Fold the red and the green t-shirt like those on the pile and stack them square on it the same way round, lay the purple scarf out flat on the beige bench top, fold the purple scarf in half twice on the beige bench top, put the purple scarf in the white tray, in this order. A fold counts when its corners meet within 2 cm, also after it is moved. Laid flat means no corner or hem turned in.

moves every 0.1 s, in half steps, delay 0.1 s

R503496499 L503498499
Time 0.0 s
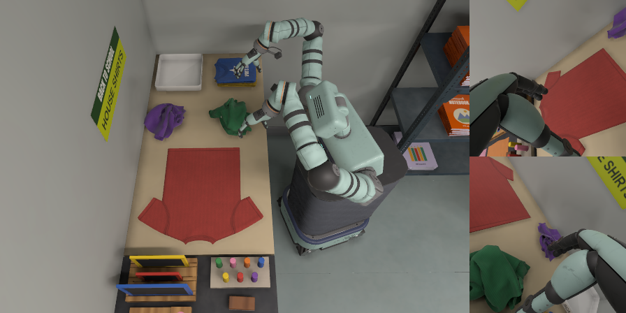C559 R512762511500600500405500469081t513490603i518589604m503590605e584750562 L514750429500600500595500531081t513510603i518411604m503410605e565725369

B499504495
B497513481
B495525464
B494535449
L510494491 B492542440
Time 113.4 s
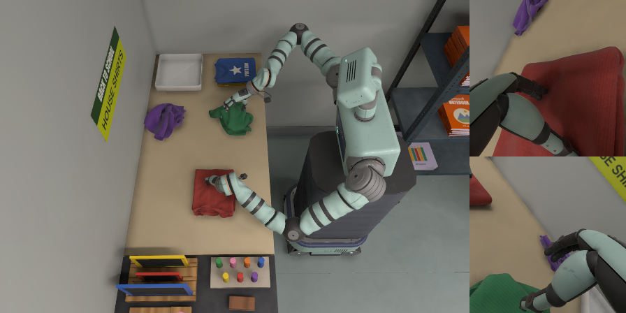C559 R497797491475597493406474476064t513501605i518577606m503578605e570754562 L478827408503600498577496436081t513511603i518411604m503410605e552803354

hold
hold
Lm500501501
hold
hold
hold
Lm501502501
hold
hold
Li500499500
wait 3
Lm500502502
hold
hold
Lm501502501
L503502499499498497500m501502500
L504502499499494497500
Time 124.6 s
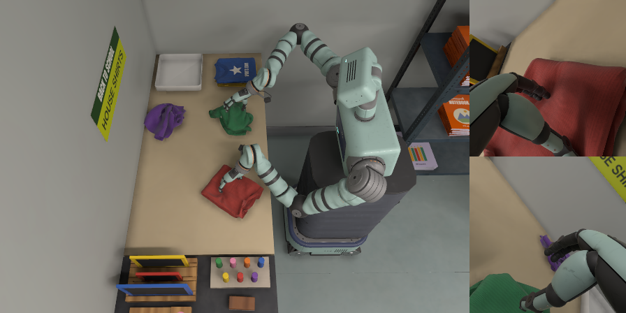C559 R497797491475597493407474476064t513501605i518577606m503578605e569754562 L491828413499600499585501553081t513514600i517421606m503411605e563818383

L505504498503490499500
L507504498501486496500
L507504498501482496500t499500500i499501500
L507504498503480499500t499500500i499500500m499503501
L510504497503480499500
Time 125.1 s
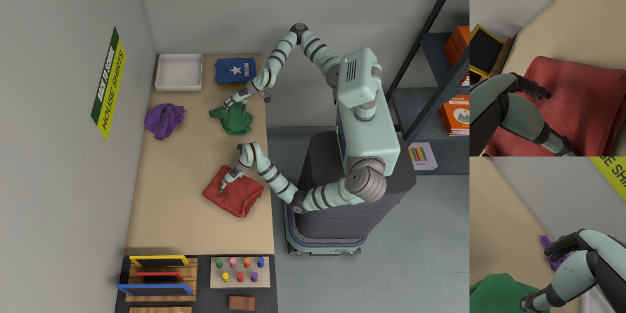C559 R497797491475597493406474476064t513501605i518577606m503578605e569754562 L492827413499600500577501564081t512514600i517421607m505410605e564818389

L510504497501480498500t501500500i500499500m498503501
L508504496501480498500t501500500
L507504498501480498500i500499499
L509504499503480497500i500498499
L510504497503480497500
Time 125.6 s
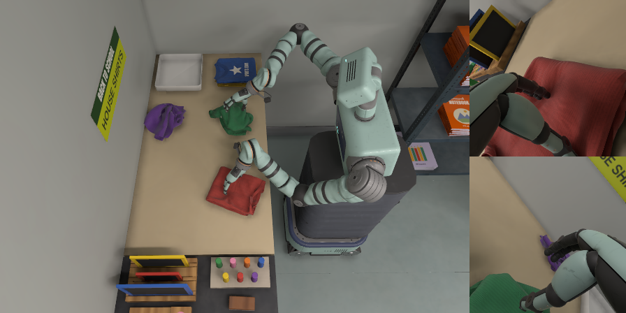C559 R497797491475597493406474476064t513501605i518577606m503578605e569754562 L494827413499600499565501576081t512514600i517420606m504409605e566818395

L508504496501478498500t501500500
L508504496501478498500m498504501
L509504499503480499500m498505500
L509502499503480499500i499500500
L510504497503480499500i499501500e497492514
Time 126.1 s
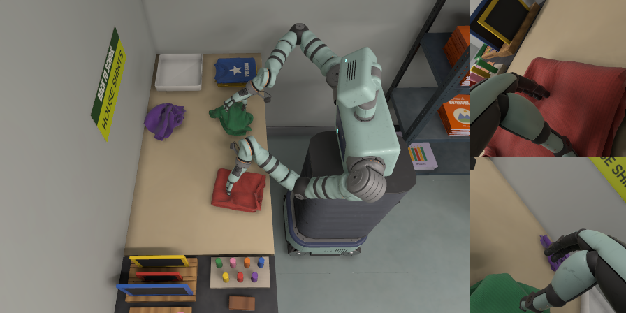C559 R497797491475597493406474476064t513501605i518577606m503578605e569754562 L496827413500600499550501587081t513514600i517418606m503410605e568816402

L507504498503482499500m499504501
L505502498503488499500i500501500e494496500
L505502498503490499500
Li500502501
L505504498503494499500m500503501e495498496
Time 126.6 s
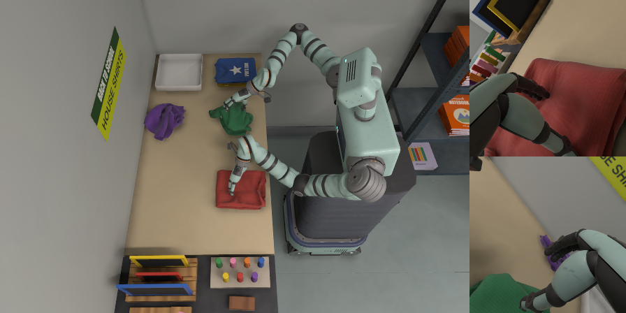C559 R497797491475597493406474476064t513501605i518577606m503578605e569754562 L497827413500600500539500592081t513514600i517420606m503411605e567815405

L505504498503490499500i501502501
L505504498i501501500
hold
hold
L503504499503498499500i500500499m499502502
Li499500500
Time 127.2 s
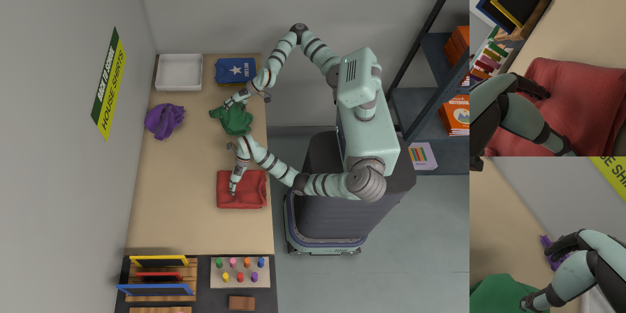C559 R497797491475597493406474476064t513501605i518577606m503578605e569754562 L497827413500600500535500594081t513514600i518420606m504411605e567814406

Li500501500
Lt499500500m499503501
Li500502501
Li500503501
Li500502501
Lm499503500
Lt501497503i500501500
hold
Lt501497503i500500499
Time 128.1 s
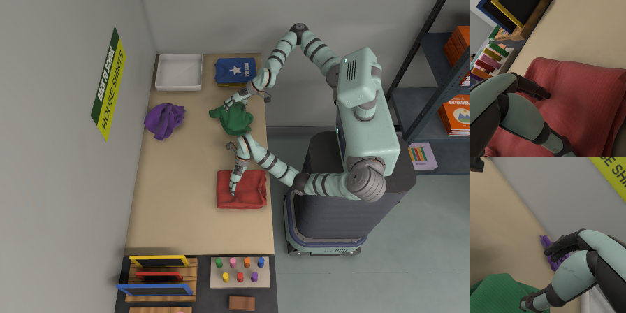C559 R497797491475597493407474476064t513501605i518577606m503578605e569754562 L497827414500600499534501594081t512514601i518421607m504411605e567814406

Lt501497501i500499500
hold
hold
hold
hold
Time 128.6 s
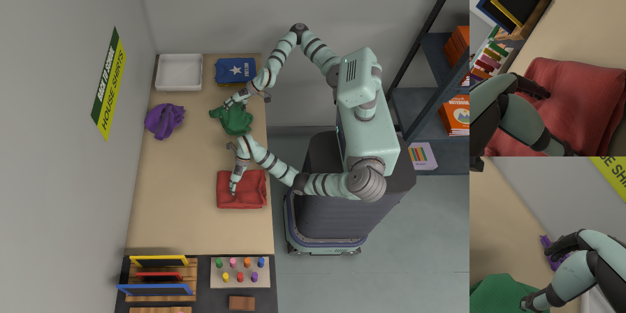C559 R497797491475597493407474476064t513501605i518577606m503578605e569754562 L497827414500600500535500594081t513511603i518420606m504410605e567814406

hold
Li500499499
Lm498503501
Li499498499
Lt500498501
Li500500501
Li500501501
Lt500498500i500501500
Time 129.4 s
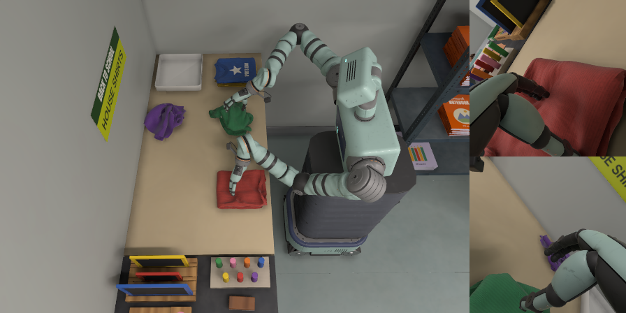C559 R497797491475597493407474476064t513501605i518577606m503578605e569754562 L497827414500600500535500594081t513510603i517418606m503410605e567814406

hold
Lm500503502
Li501500500
Lt500499500
Li501501500
L501504496t500500499
Lm500503500
Li500502501
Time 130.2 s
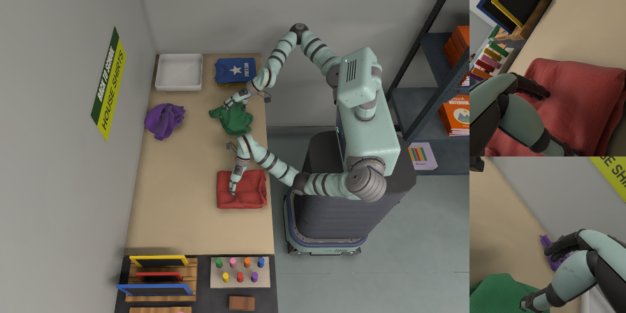C559 R497797491475597493407474476064t513501605i518577606m503578605e569754562 L497827414500600499534500594081t513509603i518419606m503410606e567814406

Lt500498500
Lt501496501i500503501
hold
Li500502500
Li500501500
hold
hold
Li499501500
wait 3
Li500501500
Lm499502501
hold
Li500502501
Lm500502501
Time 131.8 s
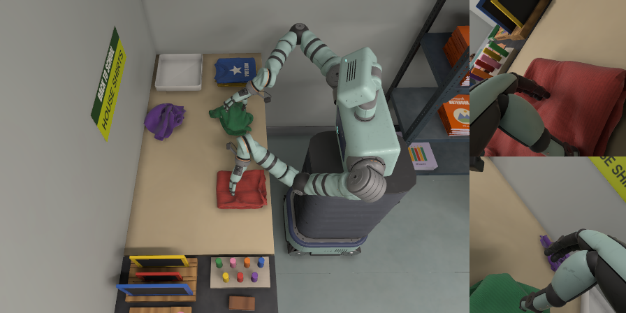C559 R497797491475597493406474476064t513501605i518577606m503578605e569754562 L497827414500600500534500594078t513506603i517420606m503410605e567814406

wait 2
Li500501500
Li500500499
Lm500501500
Li501499499
Li500500501
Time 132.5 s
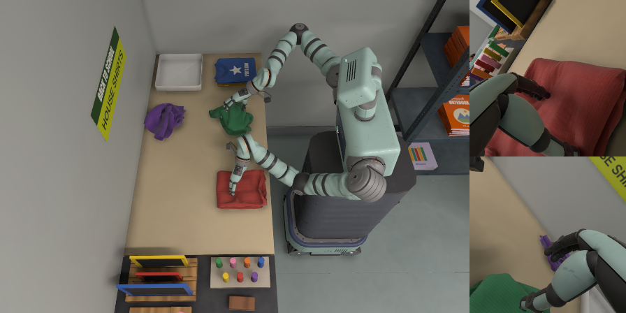C559 R497797491475597493407474476064t513501605i518577606m503578605e569754562 L497827414500600500534500594078t513506603i517420606m503411605e567814406

Li500500501
Li500502501
Li500501500
Lm500502501
Li500499499
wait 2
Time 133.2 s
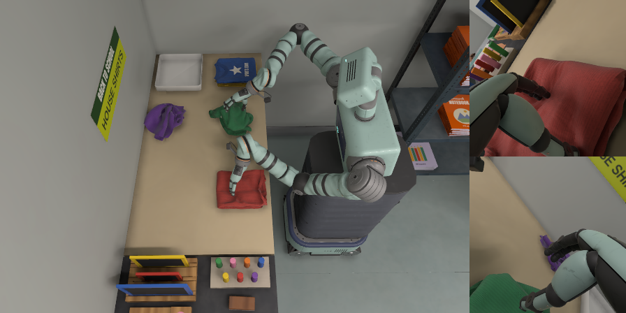C559 R497797491475597493407474476064t513501605i518577606m503578605e569754562 L497827414500600500534500594079t513506603i517420606m504410605e567814406

hold
Lt499500500i500501501
Li500502501
hold
Li500501500
Lt500499500
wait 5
Lt501500500
hold
hold
Lm499502501
hold
hold
hold
hold
B499500500
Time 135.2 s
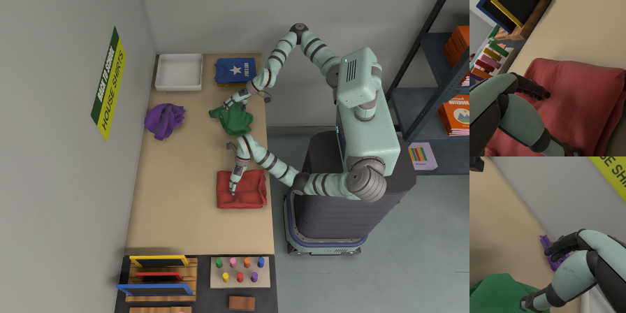C559 R497797491475597493407474476064t513501605i518577606m503578605e569754562 L497827414500600500534500594079t513507603i517420606m503410605e567814406

B498500500
B496500500
Lm500502501 B495500500
B493500500
Lt499499500 B492500500
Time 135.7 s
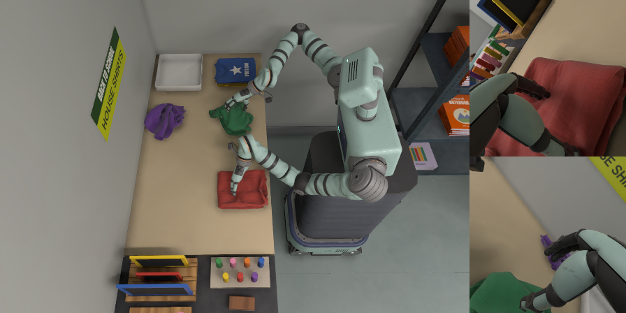C559 R499797491475597493406474476064t513501605i518577606m503578605e571754562 L499827414500600500534500594079t514507603i518420606m504410605e568814406

B492500500
Li500502500 B491500500
Lm499503501 B490500500
B490500500
Li500502501 B490500500
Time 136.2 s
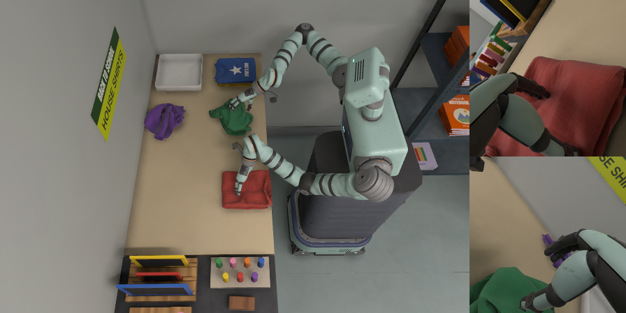C559 R504797491475597493406474476064t513501605i518577606m503578605e576754562 L504827414500600500534500594079t513506603i518420606m504409605e573814406

Lm498504501 B490500500
Li499502501 B490500500
Lm498504500 B491500500
B492500500
Li500500499 B493500499
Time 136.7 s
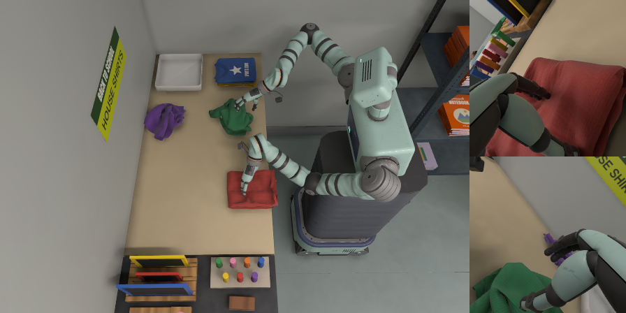C559 R509797491475597493407474476064t513501605i518577606m503578605e581754562 L509827414500600500534500594078t513506603i517421607m503410605e579814406

B494500499
Li500498499 B495500500
Li500499500m499503501 B496500500
hold
Lt499500500i500501501
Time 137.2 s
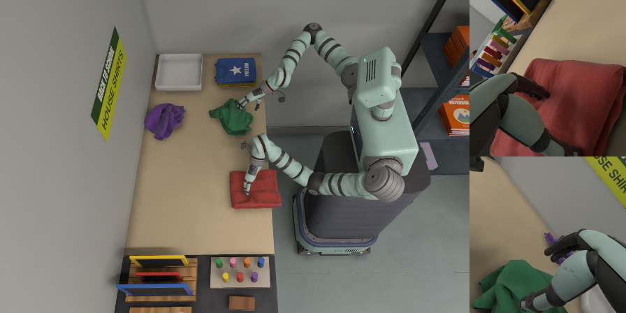C559 R512797491475597493406474476064t513501605i518577606m503578605e584754562 L512827414500600500535500594079t513506603i517419606m503410605e582814406

Li501501500
Lm500503501
Li501500500
hold
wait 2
L501498498500500500500
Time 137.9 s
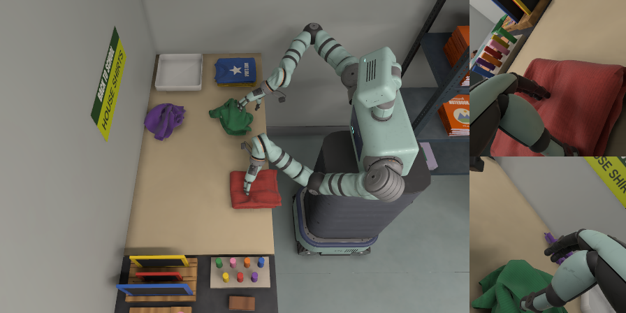C559 R512797491475597493406474476064t513501605i518577606m503578605e585754562 L512827414500600500534500594079t513506603i518420606m503410605e582814406

Lm500503502
hold
Li500499500
Lt501500500
Lm501502500
hold
Li500499500m501501500
Li500498499m501501500
hold
Li500498499m501501500
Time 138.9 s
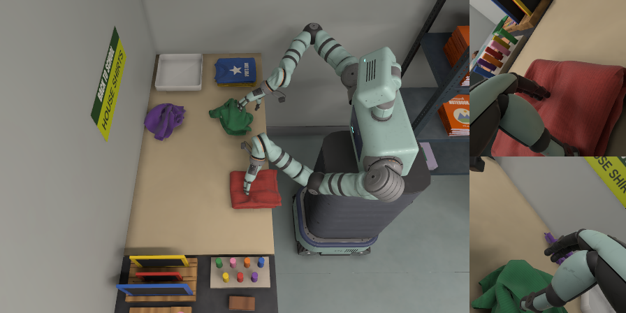C559 R512797491475597493406474476064t513501605i518577606m503578605e585754562 L512827414500600499534501594079t513507602i518419606m503411606e582814407

hold
Lm500501500
Li499500500
Li499501500m500501500
hold
Li500502501
Lt501500500i500502501m501501500
hold
Li500502500
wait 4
Li501501500
hold
hold
Li500502501m500500501
hold
hold
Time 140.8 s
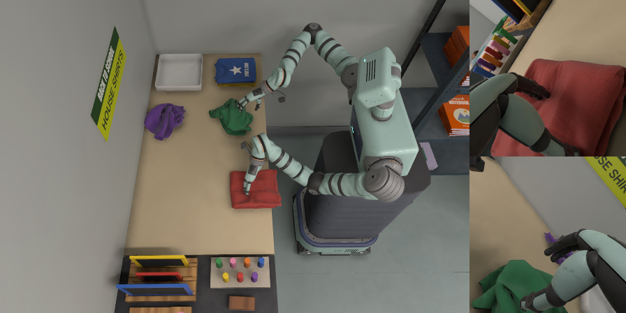C559 R512797491475597493406474476064t513501605i518577606m503578605e585754562 L512827414500600499534501594079t514507602i518420606m504411605e582814407

hold
Li500501500
Li500500499
hold
Li500499500
Li500501501
Lm500500499
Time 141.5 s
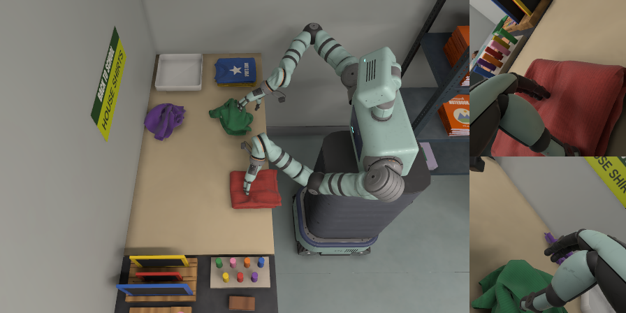C559 R512797491475597493406474476064t513501605i518577606m503578605e585754562 L512827414500600499534501594079t514507602i518420606m503410606e582814407

Li500501500
Li500499500
Li499499499 B496500501
Li499499499 B490500502
Li499499499m500500501 B488500503
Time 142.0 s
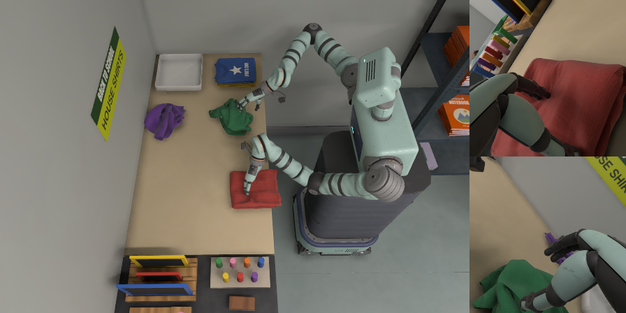C559 R513797491475597493406474476064t513501605i518577606m503578605e586754562 L513827413501600499534501594080t515507602i517420606m504410604e584814407

Lt500499500i500499500m500501501
Li500501501
Lt499502501i501496500
Lt498503501i501493499m500501501
Lt498503501i501491498
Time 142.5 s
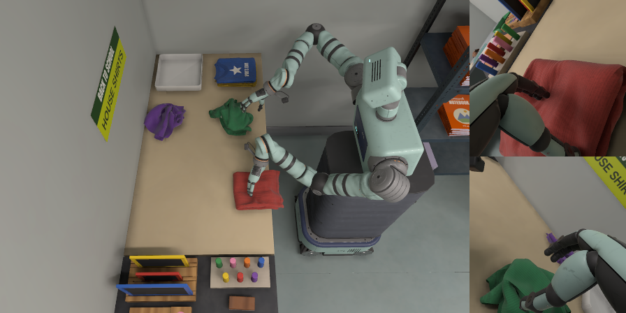C559 R515797490475597493407474475064t513501605i518577606m503578605e587754562 L515827413501600499534501594081t514508603i517418606m503410605e586814406

Li501493498m501502501
Li500495498
Lt500500499
Li500501500m500503500
hold
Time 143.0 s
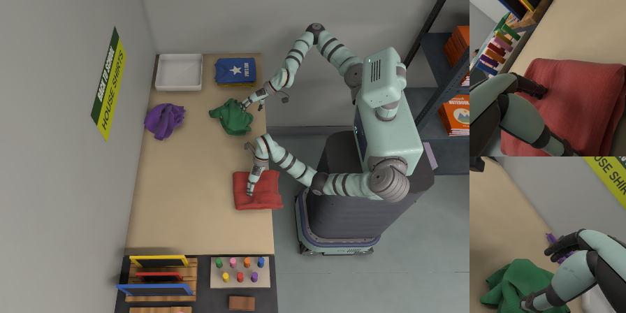C559 R515797490475597493407474475064t513501605i518577606m503578605e587754562 L516827413500600499534501594081t513510603i518410604m504409605e586814406

L503498499500500500500
Rm500499500 Lt500495502i500501500m500503500
R498496495499502504500t500503500i500496500m500495500 Lt500486502i500506500m500507500
R493498489499504508500 Lt500482502i500510500m500512500
R495498490499504508500t500503500i500496500m500495500 Lm500513501
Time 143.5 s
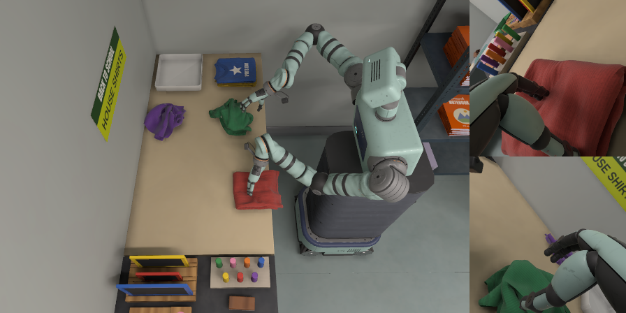C559 R514797489472596493407471477059t513503605i518575606m503574605e587755561 L516827413500600499534501594071t513501604i518419606m504415605e586814406

Rt500503500i500496500m500497500 Lt500495500i500510499m499513500
Rt500503500 Lt500496500i500505500m499507500
Rt500503500 L503498499t500497500i500505500m500505500
Rt500501500m500499500 Lt500499500i500501500m500502500
Rt500499500 Lt500492500i500506500m500503500
Rt500501500 Lt501484499i500511500m500506500 B495502500
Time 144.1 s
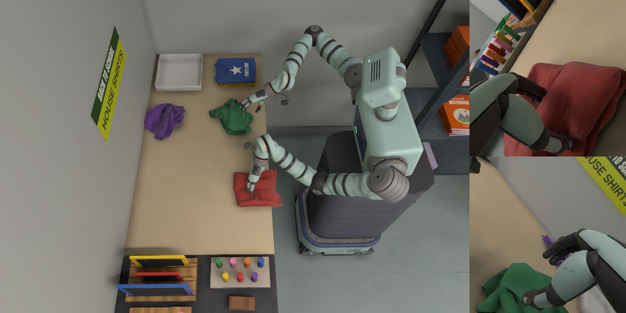C559 R514797489470595493407470478052t513506605i518571606m503571605e586756561 L516827413500600499534501594055t513494604i517428605m503425605e586814406

Rt500507500i500495500m500497500 Lt501478498i500515499m500508500 B485508500
Rt501514499i500491499m500495499 Lm500508499 B473515499
Rt500500499i500501500m500501500 Lt500490499i500508499m500507500 B462520499
Rt500496500i500504500m500502500 Lt500497499m500506500 B453524499
Lt499501500 B449527499
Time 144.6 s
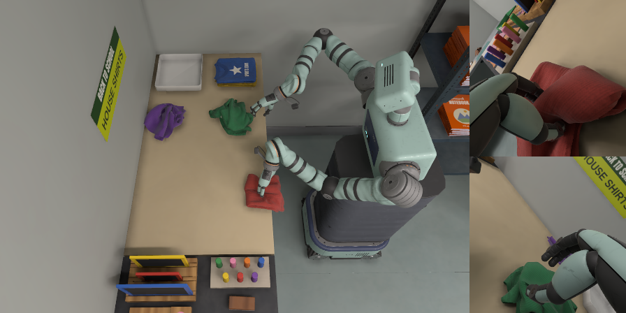C559 R527797482471595493407470478042t513513604i518567605m503569605e598756556 L529827406500600499534501594025t514476603i518441605m504435604e597814401

Lt499502500i500502500 B450527499
Rt500499500 B455524499
Lt500501501i500500501 B463519499
Lt500501501m500500501 B474514499
B487507500
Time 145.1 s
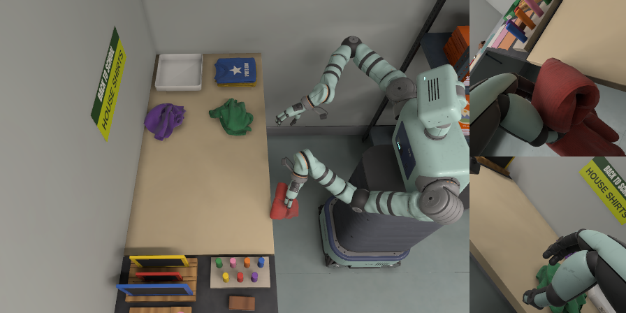C559 R553796469470595493407469478050t513508605i518571605m503570605e623756543 L554827394500600499534501594027t513479604i518442605m504438604e622814388

Li500502500m500501501
Lt500499500
Lm500502500
Lt500506500i500493500m500497500
Lt500512500i500487500m500491500
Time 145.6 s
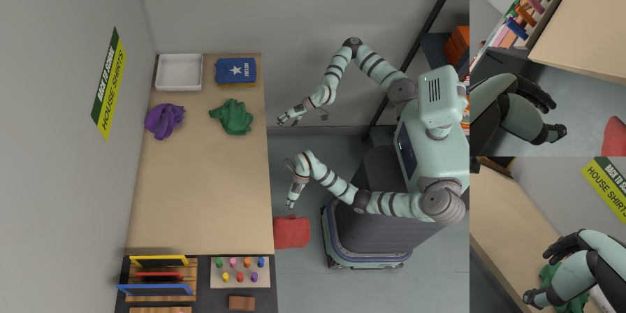C559 R553797469471595493407470478050t513508605i518571605m503570605e627756541 L555827393501600499534501594027t513480605i518442606m504439606e625814386

Lt500512500i500487500m500490500
hold
R498500499
hold
hold
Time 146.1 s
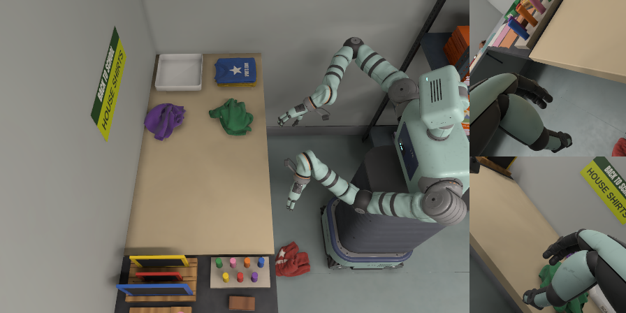C559 R554797469471595493407470478050t513508605i518571605m503570605e627756541 L555827393501600499534501594049t512491605i518429606m504429606e625814386

hold
hold
L501498498
hold
hold
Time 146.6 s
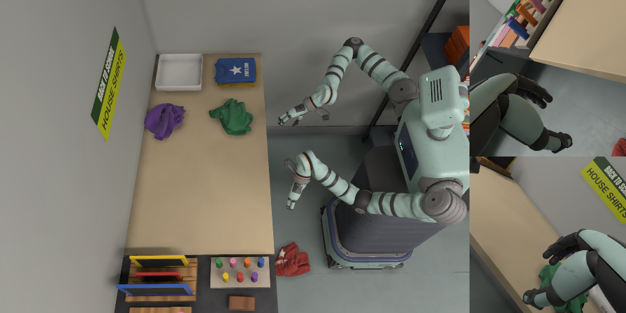C559 R554797469470595493407470478050t513508605i518571605m503570605e627756541 L555827393500600499534501594050t512492605i518429606m504429606e625814386

hold
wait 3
R503500492499500504500 L503496497498506506500
R503506486499500508500 L503494497495512509500
R505510480499502510500 L503496497492516512500e496516454
R506512477498502512500 L503496497490520516500
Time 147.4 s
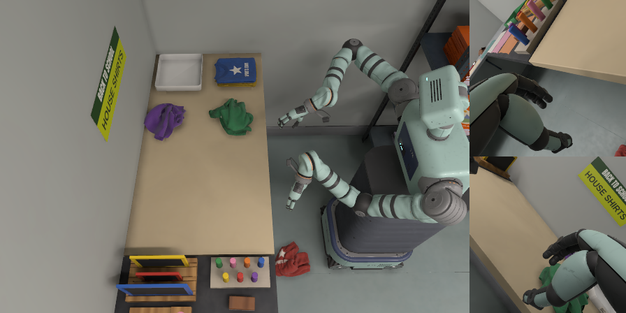C559 R554798467467594493408466479050t513508605i518571605m503570605e626758541 L555827393496600496540505592050t512492605i518429606m504429606e626816383

R504512476499502515500 L504496495492522518500e491516434
R504514476497500514500 L506496496492522518500
R505514474498500512500 L504496495490520516500
R504512476498502512500 L504494495490520516500e498506451
R504514476497502514500 L504494495490522516500
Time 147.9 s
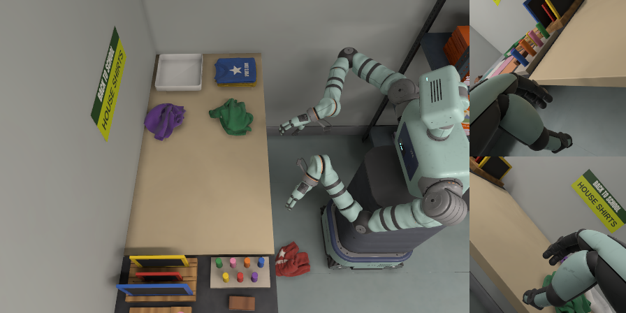C559 R554802461456589491413455481050t513508605i518571605m503570605e624767538 L555826392478597489555522581050t512492605i518429606m504429606e624820367

R505514474497502514500 L504496495490522516500
R505514474497502514500 L504496495490522518500
R504514476497500514500 L504496495492522518500
R504512476499500515500 L504496495492520516500
R504512476500502513500 L504494495490520516500
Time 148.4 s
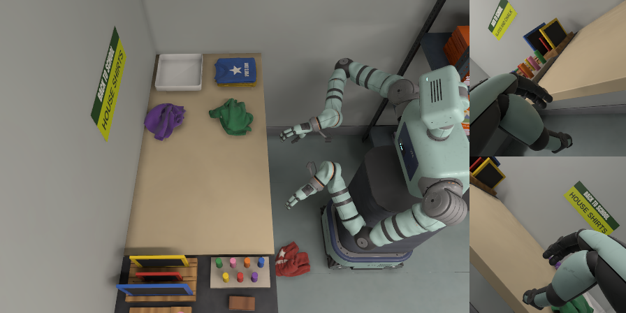C559 R554807455444582490419443483050t513508605i518571605m503570605e623779534 L555826391459590487566539565050t512492605i518429606m504429606e623819351

R504514476498502512500e494534479 L504496495490522516500
R504514476497502514500 L504496495490522516500
R504514476497502514500 L502496494490522518500
R503514478497500514500 L504496495490522518500
R504514476497500514500 L504494495492522516500
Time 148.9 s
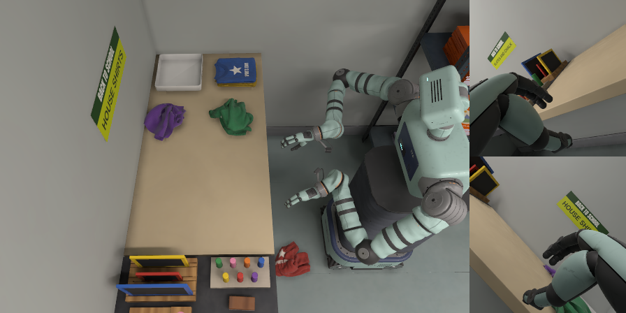C559 R554811448434575489427433485050t513508605i518571605m503570605e622790529 L555825390442581488569556545050t512492605i518429606m504429606e619813336

R504514476498502512500 L504496495492522516500
R504514476498502512500 L504496495490522516500
R503514478497500514500 L502498494490520516500
R503514478497500514500 L502496494490520518500
R504514476497502514500e498524476 L504496495490522518500
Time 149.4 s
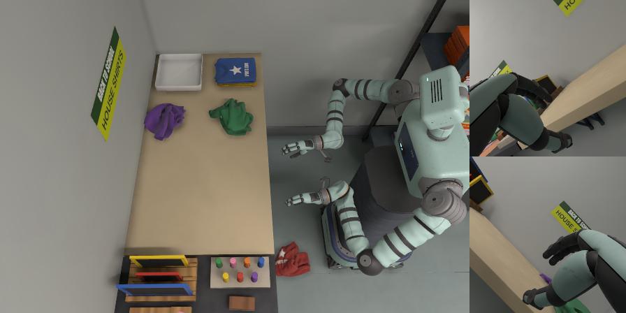C559 R554816442425565488436424488050t513508605i518571605m503570605e623799522 L555824389429570494567570525050t512492605i518429606m504429606e616804325

R504514476497502514500 L504496495490522518500
R503514478498502512500 L503496492490522516500
R503514478498502512500 L503496492490522516500e487462477
R503514478497500514500 L502496494490522518500e487464481
R503514478497500514500 L501496496490522518500
